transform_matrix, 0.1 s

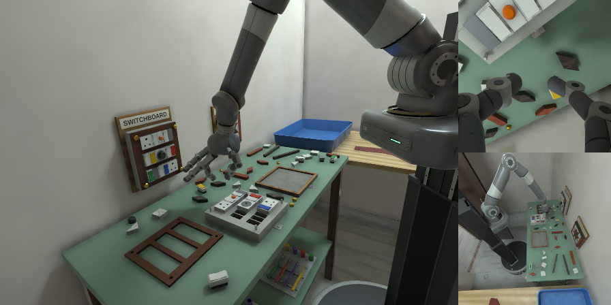R 589 -190 930, 18 -16 -97, 96 25 14, 31, tips 0 -28 176, 30 125 157, 0 26 178, -30 124 157. Base. Camera 532 602 1291, 2 -94 -33, -100 0 -8
matrix: -0.220 0.959 0.181 0.589 0.954 0.250 -0.164 -0.190 -0.202 0.136 -0.970 0.930; gripper: 0.031; thumb: 0.000 -0.028 0.176; index: 0.030 0.125 0.157; middle: 0.000 0.026 0.178; ring: -0.030 0.124 0.157
base: 0.000 0.000 0.000

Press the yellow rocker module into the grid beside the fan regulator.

matrix: -0.403 0.884 0.237 0.623 0.869 0.451 -0.206 -0.222 -0.289 0.123 -0.949 0.928; thumb: 0.000 -0.029 0.176; middle: 0.000 0.027 0.178
